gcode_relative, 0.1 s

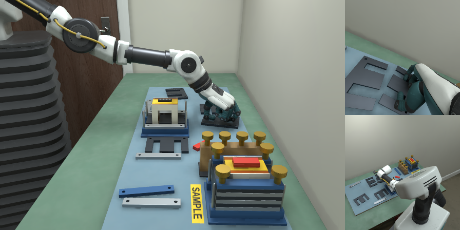R 650 -422 12, 7 12 -99, 84 -55 0, 20, tips 17 22 107, 17 70 107, 6 44 64, -10 41 57, -21 41 52. Base. Camera 263 -1130 398, 28 87 -41, 95 -31 -1

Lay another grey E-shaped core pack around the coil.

G91 G1 X0.4 Y-0.4 Z18.3 A0.0 B0.0 C0.0 S5.3
M100 (thumb) -0.5 -1.2 0.7
M100 (index) -0.6 1.4 1.6
